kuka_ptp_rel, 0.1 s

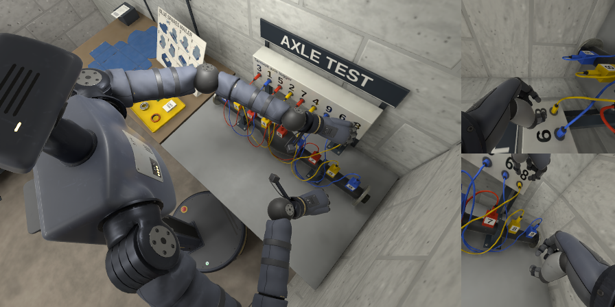R joints 23 54 -53 116 2 -64 73, 512 -259 180, 22 -4 -97, 96 -15 22, 12, tips 15 28 124, 15 66 125, 6 44 75, -10 40 66, -21 39 60. L joints 66 1 -86 60 10 -29 12, 713 -126 272, 76 9 -64, -28 94 -20, 12, tips 15 -28 125, 15 -67 126, 6 -44 74, -10 -40 66, -21 -39 59. Torso joints 914. Base. Camera 270 -334 1027, 7 42 -91, 88 -46 -14

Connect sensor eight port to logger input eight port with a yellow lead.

R: PTP_REL {A1 0.02, A2 -0.05, A3 -0.02, A4 0.03, A5 -0.02, A6 -0.09, A7 -0.02}
R: GRIP(12.0)
L: PTP_REL {A1 -0.51, A2 3.26, A3 0.56, A4 7.42, A5 -0.72, A6 -4.14, A7 0.45}
L: GRIP(12.2)
